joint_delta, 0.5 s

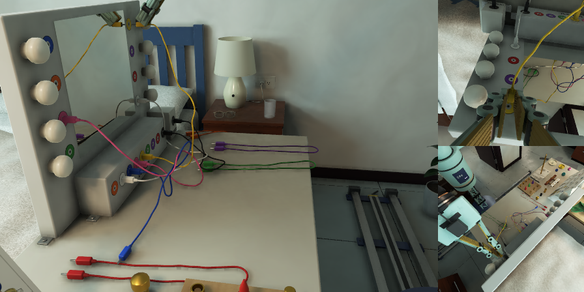R joints 12 39 107 -58 -8 48, 973 -152 403, 63 0 -78, 1 100 0, 12. Torso joints 327. Camera 585 869 479, 17 -90 -41, -98 -17 -2

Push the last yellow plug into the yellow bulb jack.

R499507483440505561488
